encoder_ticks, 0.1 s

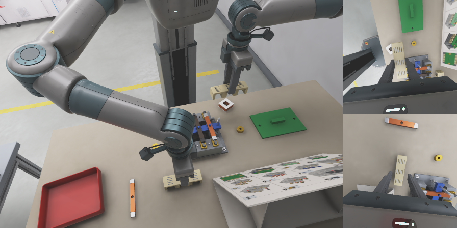R joints 82 41 -101 94 -98 75 -25, 627 -254 82, 0 0 -100, -98 18 0, 56. L joints 86 20 -95 127 -97 87 7, 422 24 180, 0 -1 -100, 98 -17 0, 37. Torso joints 828. Base. Camera 851 -314 676, -61 15 -78, 34 94 -9
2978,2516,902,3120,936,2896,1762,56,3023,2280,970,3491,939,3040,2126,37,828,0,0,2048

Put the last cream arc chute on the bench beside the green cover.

2979,2516,903,3121,937,2897,1763,56,3022,2378,950,3543,924,3028,2082,25,827,0,0,2048
